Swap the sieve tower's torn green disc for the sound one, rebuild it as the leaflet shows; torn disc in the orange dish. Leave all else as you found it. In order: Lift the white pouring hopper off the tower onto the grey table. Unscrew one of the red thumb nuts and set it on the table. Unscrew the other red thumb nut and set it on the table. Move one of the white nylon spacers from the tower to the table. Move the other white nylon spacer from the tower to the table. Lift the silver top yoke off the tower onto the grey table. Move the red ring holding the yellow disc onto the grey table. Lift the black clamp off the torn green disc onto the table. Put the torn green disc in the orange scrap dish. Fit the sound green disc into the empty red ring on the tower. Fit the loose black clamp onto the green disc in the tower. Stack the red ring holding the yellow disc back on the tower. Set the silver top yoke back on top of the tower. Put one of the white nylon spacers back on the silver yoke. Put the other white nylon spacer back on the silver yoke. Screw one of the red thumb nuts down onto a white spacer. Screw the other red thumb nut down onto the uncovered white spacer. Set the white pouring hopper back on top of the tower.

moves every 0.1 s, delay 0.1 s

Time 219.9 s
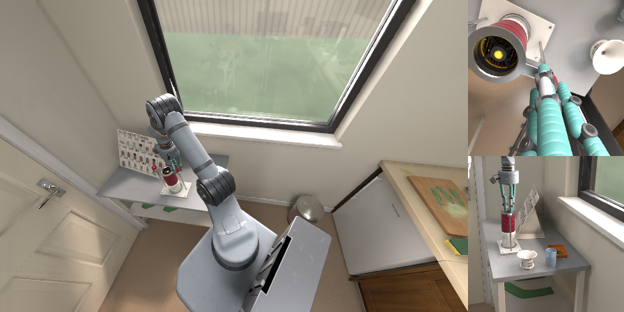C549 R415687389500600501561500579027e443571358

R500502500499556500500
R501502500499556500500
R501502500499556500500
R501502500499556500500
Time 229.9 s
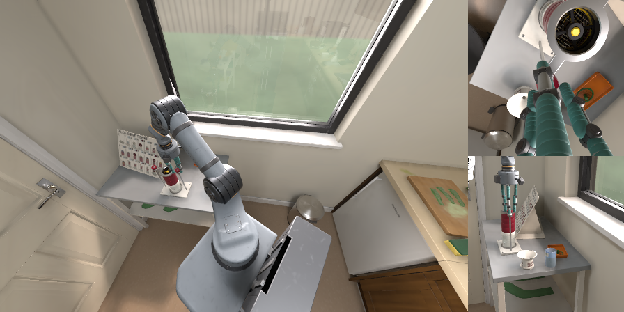C549 R415687389500600500405500530037e446573358

R500500500500533500500
R500500500500552500500
R500500501500555500500
R500500500499556500500
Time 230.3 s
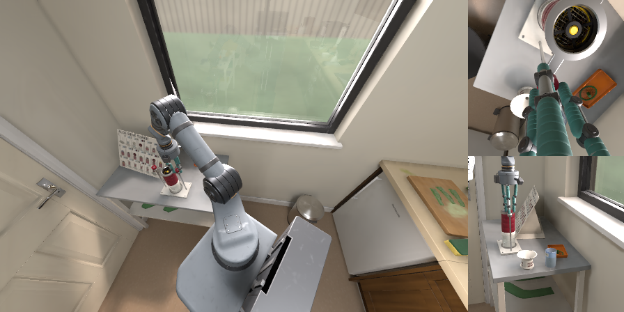C549 R415687389500600500416500554029e445572358

R501500500499555500500
R501500500500555500490
R501500500500555500500
R501500500500555500500
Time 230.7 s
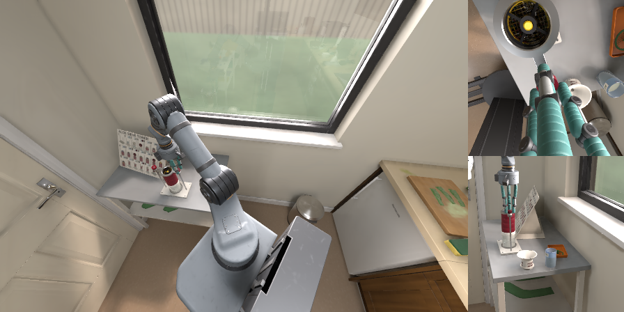C549 R415687389500600500494500600028e444572358

R501500500500555500500
R501500500499554500500
R501500500499555500500
R501500500500555500500
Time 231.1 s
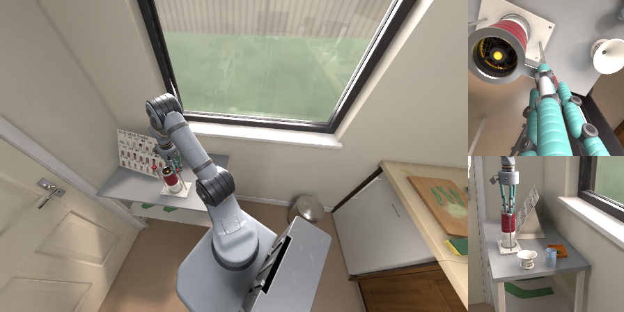C549 R415687389500600500562500578028e443571357

R501500500499555500500
R501500501499556500500
R501500501500555500500
R501500501500555500500e500500500
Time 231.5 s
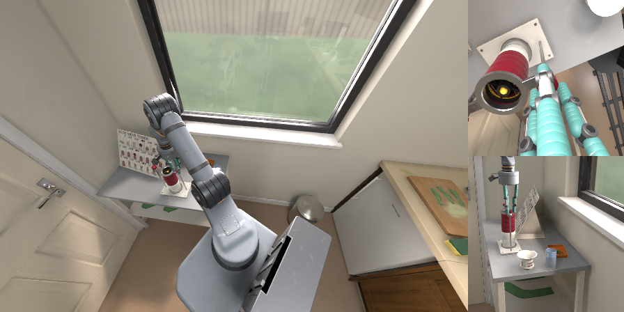C549 R415687389500600500600500506028e441571357

R501500501499555500500
R501500501499555500500
R501500501500555500500
R501500501500555499500
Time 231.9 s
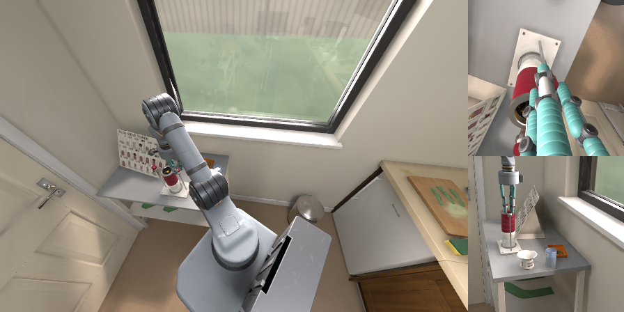C549 R415687389500600500564500424028e440570356

R501500501499555499500
R501500501500555500500
R501500501500555500500
R501500501500555499500
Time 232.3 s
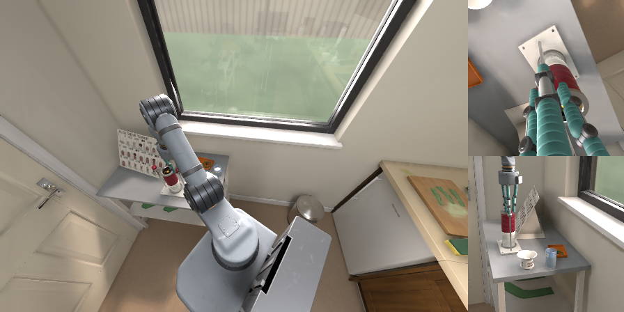C549 R415687389500600500497500400028e439570355

R501500501500550499500
R501500501500532500500
hold
hold
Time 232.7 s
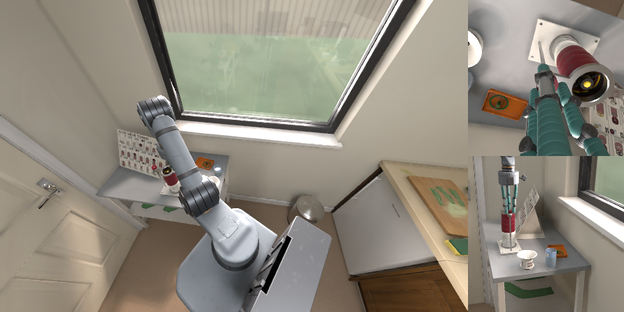C549 R416687389500600500434500425028e438571354

hold
R501500501500477500510
R501500501500453500509
R501500501500444500500
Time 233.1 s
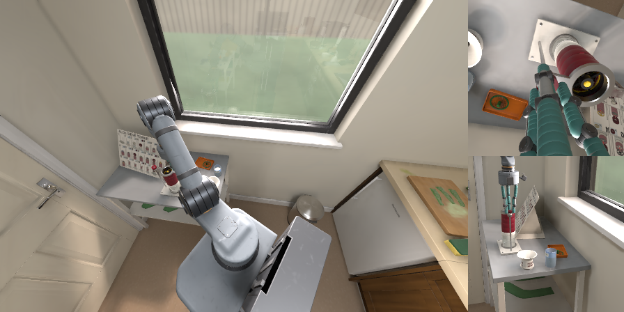C549 R416687389500600500443500418028e438571354

R501500501500444500500
R501500501500443500500
R500500500500443500500
R499500499500444500500
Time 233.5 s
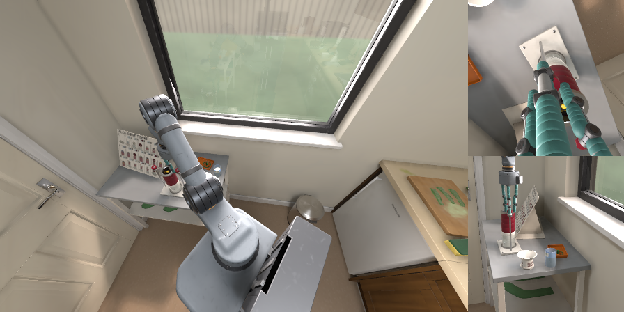C549 R416687389500600500522500402037e439571355

R499500499500445500500
R500500499500445500500
R500500500500445501500
R500500500500445501500
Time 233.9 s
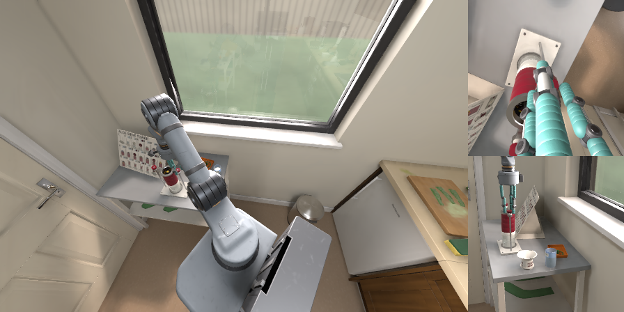C549 R416687389501600500588500452037e440571356

R500500500500445500500
R500500500500444500500
R500500500499445500500
R500500500500445500500
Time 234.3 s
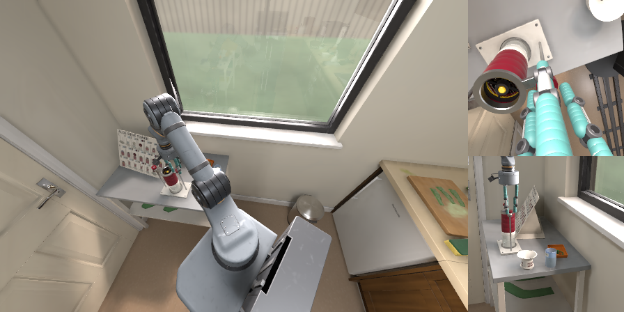C549 R415687389500600501595500533037e442571357

R500500500500445500500
R500500500500445500500
R500500500500445500500
R500500500500445500500e507503502
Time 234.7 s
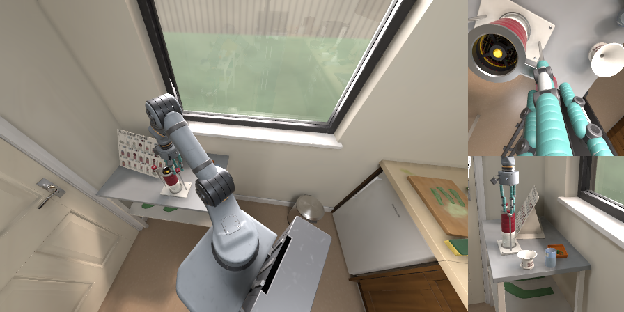C549 R416687389500600500530500595037e443571358

R500500500500445500500
R501500500499445500500
R500500500499445500500
R498500500500445501500
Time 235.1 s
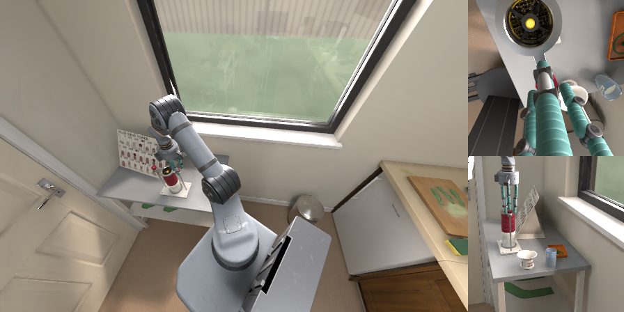C549 R415688389500600500458500591037e445573358

R500500500500446501500
R501500500500446500500
R500500500500452500485
R499500500500490500500
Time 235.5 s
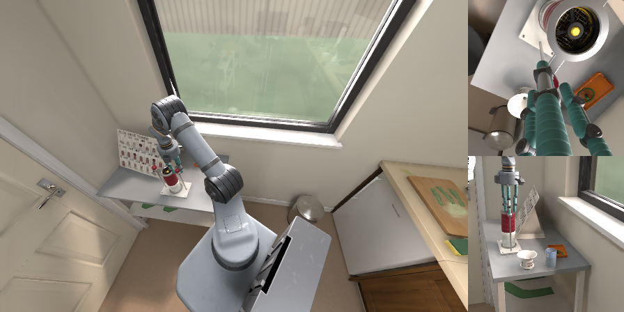C549 R415688389500600500405500531037e446573358

R500500500500532500500
R500500500500552500500
R500500500500556500500
R501500500500556500500
